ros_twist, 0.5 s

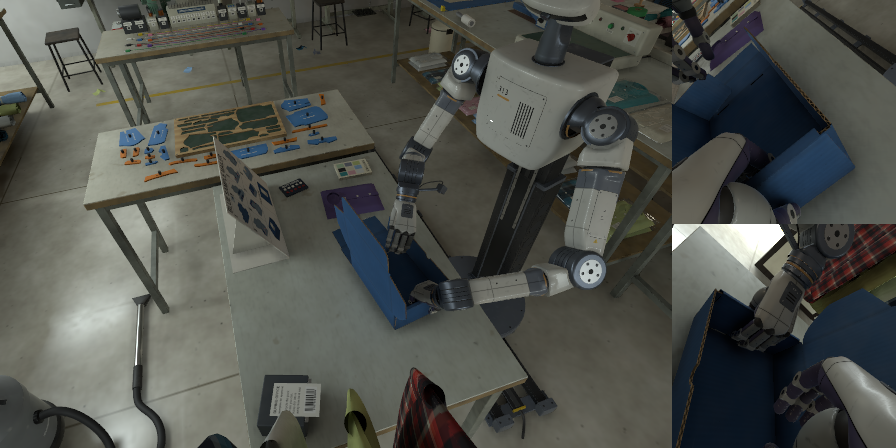R 498 1 904, 24 -6 -97, 54 84 8, 29, tips 15 25 124, 21 69 126, 4 69 125, -13 69 121, -27 72 109. L 521 181 805, 1 7 -100, 14 99 7, 3, tips 16 -40 122, 20 -58 124, 4 -58 124, -12 -58 120, -27 -56 110. Base. Camera 1050 594 1799, -35 -61 -71, -85 52 -4

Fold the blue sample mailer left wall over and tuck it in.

right_twist: {linear: {x: -0.044, y: 0.056, z: 0.014}, angular: {x: 0.14, y: 0.03, z: -0.43}}
right_gripper: {position: 0.028}
right_thumb: {thumb_x: -0.002, thumb_y: 0.002, thumb_z: -0.001}
right_index: {index_x: 0.000, index_y: 0.000, index_z: 0.000}
right_middle: {middle_x: 0.000, middle_y: 0.000, middle_z: 0.000}
right_ring: {ring_x: 0.000, ring_y: -0.002, ring_z: 0.000}
right_little: {little_x: 0.000, little_y: 0.000, little_z: 0.000}
left_twist: {linear: {x: 0.000, y: 0.000, z: 0.000}, angular: {x: 0.00, y: 0.00, z: 0.00}}
left_gripper: {position: 0.000}
left_thumb: {thumb_x: 0.000, thumb_y: 0.000, thumb_z: 0.000}
left_index: {index_x: 0.000, index_y: 0.000, index_z: 0.000}
left_middle: {middle_x: 0.000, middle_y: 0.000, middle_z: 0.000}
left_ring: {ring_x: 0.000, ring_y: 0.000, ring_z: 0.000}
left_little: {little_x: 0.000, little_y: 0.000, little_z: 0.000}
cmd_vel: {linear: {x: 0.000, y: 0.000}, angular: {z: 0.000}}
